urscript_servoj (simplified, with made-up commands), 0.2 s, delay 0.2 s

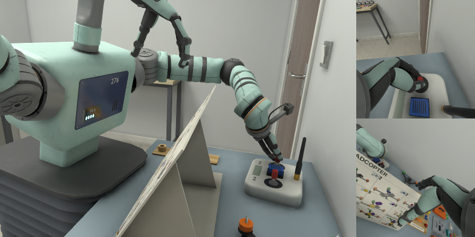R joints 148 74 -78 127 -105 112 -131, 357 -113 357, -8 0 -100, 100 0 -8, 81, tips 13 -10 103, 18 89 104, 3 90 105. L joints 90 52 -78 103 118 -141 -103, 564 216 66, 60 6 -80, 46 -84 28, 8, tips 17 -27 105, 19 -47 105, 5 -49 104. Torso joints 164. Base. Camera 592 -529 402, -40 86 -32, 90 43 4
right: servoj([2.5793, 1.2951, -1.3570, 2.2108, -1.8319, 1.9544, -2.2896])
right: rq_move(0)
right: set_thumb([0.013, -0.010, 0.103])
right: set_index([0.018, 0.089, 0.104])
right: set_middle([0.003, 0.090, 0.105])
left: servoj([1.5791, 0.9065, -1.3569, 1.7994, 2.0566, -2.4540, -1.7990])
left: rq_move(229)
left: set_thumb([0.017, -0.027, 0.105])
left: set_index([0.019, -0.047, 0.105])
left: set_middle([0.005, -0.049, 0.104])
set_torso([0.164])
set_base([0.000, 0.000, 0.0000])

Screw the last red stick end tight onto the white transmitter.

right: servoj([2.5798, 1.2949, -1.3570, 2.2116, -1.8320, 1.9548, -2.2891])
left: servoj([1.5639, 0.9157, -1.3386, 1.8173, 2.0287, -2.4530, -1.8350])
left: rq_move(255)
left: set_thumb([0.014, -0.054, 0.092])
left: set_index([0.017, -0.036, 0.101])
left: set_middle([0.005, -0.039, 0.100])
set_base([0.000, 0.000, -0.0001])
